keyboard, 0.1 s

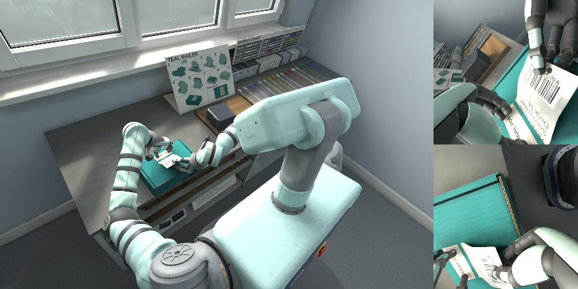R -69 710 506, -90 27 35, 20 96 -21, 0, tips 14 36 105, 19 44 105, 4 45 105. L -126 733 567, -4 100 6, -73 0 -68, 40, tips 13 -13 105, 18 -65 105, 3 -65 105. Base. Camera 1537, 11 75 66, 99 -14 0

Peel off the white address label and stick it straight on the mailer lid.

R> thumb 0 -2 0 index 0 1 0 middle 0 1 0
